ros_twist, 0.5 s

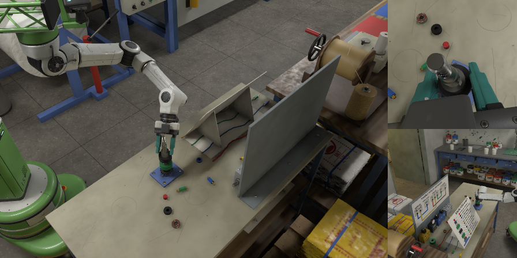R 749 -208 159, -17 -67 -73, -97 24 0, 47. Base. Camera 792 -1134 1231, 6 70 -72, 100 -8 0

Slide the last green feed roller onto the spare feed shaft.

twist: {linear: {x: -0.004, y: -0.027, z: 0.181}, angular: {x: 0.03, y: 0.00, z: 0.10}}
gripper: {position: 0.076}
cmd_vel: {linear: {x: 0.000, y: 0.000}, angular: {z: 0.000}}
